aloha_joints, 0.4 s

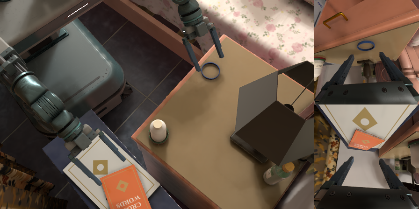R joints -7 4 28 0 -32 0, 678 -89 88, 84 11 -53, -13 99 0, 80. L joints 31 7 25 33 -55 -49, 592 371 49, 71 -9 -69, 13 99 0, 80. Torso joints 325. Camera 917 -79 1019, -30 21 -93, 64 77 -3
[0.539, 0.007, 0.025, 0.568, -0.968, -0.848, 1.00, -0.129, 0.004, 0.028, -0.003, -0.559, 0.006, 1.00, 0.325]

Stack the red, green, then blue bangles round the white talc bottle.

[0.488, 0.022, 0.040, 0.427, -1.037, -0.735, 1.00, -0.129, 0.004, 0.028, -0.003, -0.559, 0.006, 1.00, 0.325]
